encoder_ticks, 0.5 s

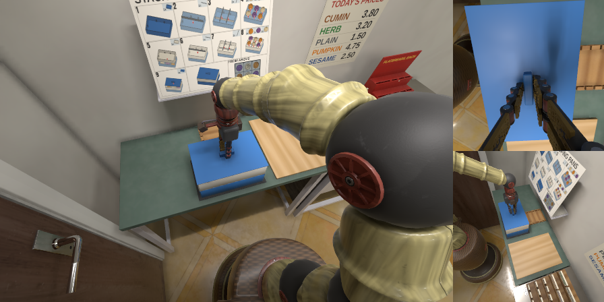R joints -22 -5 29 101 0 55 96, 473 176 157, 1 0 -100, 97 26 1, 20. Torso joints 60. Base. Camera 47 191 771, 57 -2 -82, -3 -100 0
1802,1986,2373,3195,2049,2678,3145,20,60,0,0,2048

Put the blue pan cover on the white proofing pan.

1802,1980,2360,3189,2047,2704,3147,70,60,0,0,2048
